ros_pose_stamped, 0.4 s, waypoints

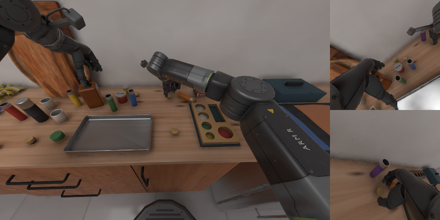R 658 -25 42, 0 0 -100, 79 -61 0, 44, tips 15 18 125, 24 76 125, 6 76 126, -10 40 66, -21 39 59. L 527 273 214, 0 0 -100, -100 0 0, 96, tips 15 12 123, 21 -106 124, 4 -106 125, -13 -107 122, -28 -104 102. Base. Head 0 37. Camera 146 2 411, 71 0 -71, 0 -100 0
right_pose: {position: {x: 0.6583, y: -0.0247, z: 0.0419}, orientation: {x: 0.898, y: 0.440, z: 0.000, w: 0.003}}
right_gripper: {position: 0.0437}
right_thumb: {thumb_x: 0.0147, thumb_y: 0.0176, thumb_z: 0.1248}
right_index: {index_x: 0.0238, index_y: 0.0761, index_z: 0.1251}
right_middle: {middle_x: 0.0063, middle_y: 0.0765, middle_z: 0.1257}
right_ring: {ring_x: -0.0101, ring_y: 0.0403, ring_z: 0.0658}
right_little: {little_x: -0.0214, little_y: 0.0389, little_z: 0.0593}
left_pose: {position: {x: 0.5267, y: 0.2735, z: 0.2140}, orientation: {x: 0.707, y: -0.707, z: 0.000, w: 0.001}}
left_gripper: {position: 0.0960}
left_thumb: {thumb_x: 0.0151, thumb_y: 0.0120, thumb_z: 0.1231}
left_index: {index_x: 0.0211, index_y: -0.1057, index_z: 0.1242}
left_middle: {middle_x: 0.0040, middle_y: -0.1062, middle_z: 0.1253}
left_ring: {ring_x: -0.0125, ring_y: -0.1069, ring_z: 0.1215}
left_little: {little_x: -0.0281, little_y: -0.1044, little_z: 0.1022}
base: {forward: 0.0000, left: 0.0000, turn_left: 0.000}
head: {pan: 0.000, tilt: 0.650}

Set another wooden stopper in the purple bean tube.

right_pose: {position: {x: 0.6585, y: -0.0251, z: 0.0244}, orientation: {x: 0.898, y: 0.441, z: 0.000, w: 0.003}}
right_gripper: {position: 0.0441}
right_thumb: {thumb_x: 0.0146, thumb_y: 0.0177, thumb_z: 0.1248}
right_ring: {ring_x: -0.0101, ring_y: 0.0402, ring_z: 0.0658}
right_little: {little_x: -0.0206, little_y: 0.0388, little_z: 0.0589}
left_pose: {position: {x: 0.5264, y: 0.2731, z: 0.2141}, orientation: {x: 0.707, y: -0.707, z: -0.001, w: 0.002}}
